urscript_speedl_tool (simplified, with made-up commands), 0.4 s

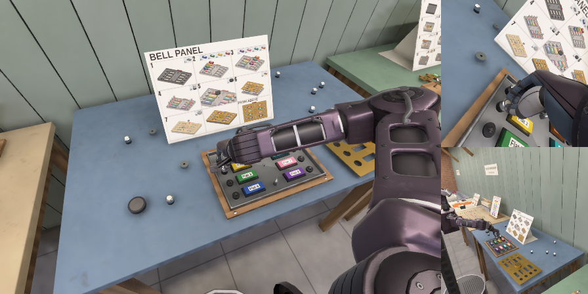R 12 508 371, 0 100 0, -36 0 93, 7, tips 13 29 105, 20 48 106, 5 48 105, -8 34 55, -18 33 50. Base. Camera 558, 0 76 65, 100 0 0

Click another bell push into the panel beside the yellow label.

speedl(in_tool([-0.001, -0.001, 0.030, 0.00, 0.00, 0.00]), a=5)
rq_move(255)
set_thumb([0.000, 0.013, 0.000])
set_index([0.000, -0.008, 0.000])
set_middle([0.000, -0.010, 0.000])
set_ring([0.000, 0.000, 0.000])
set_little([0.000, 0.000, 0.000])
set_base([0.000, 0.000, 0.000])
